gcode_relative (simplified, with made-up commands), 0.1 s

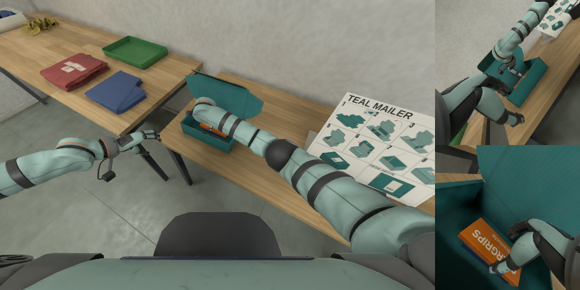R 583 11 58, 0 0 -100, 88 -48 0, 66, tips 13 0 105, 18 79 106, 4 79 105. L 398 237 151, 28 -29 -92, -64 65 -40, 51, tips 13 -7 105, 18 -71 106, 4 -71 105. Base. Head 0 52. Camera 121 2 596, 53 0 -85, 0 -100 0

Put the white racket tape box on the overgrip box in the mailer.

T1 G91 G1 X-2.4 Y1.1 Z14.4 A-0.9 B-2.0 C0.0 S66.1
